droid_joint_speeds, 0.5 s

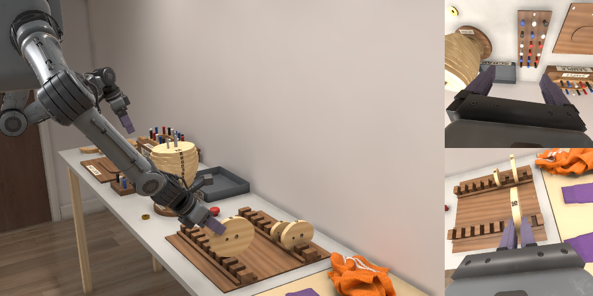R joints 15 78 -69 98 9 -11 -104, 435 -451 147, 69 13 -71, 17 -99 -2, 13. L joints -24 1 2 137 33 -94 -33, 336 301 260, 34 0 -94, 0 100 0, 94. Torso joints 611. Base. Camera 7 -1783 818, 30 90 -30, 94 -33 -4

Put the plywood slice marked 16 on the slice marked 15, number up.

[0.09, 0.37, 0.16, 0.52, -0.26, 0.22, 0.62, 1.00, 0.00, 0.00, 0.00, 0.00, 0.00, 0.00, 0.00, 0.00, 0.000, 0.000, 0.000, 0.000]
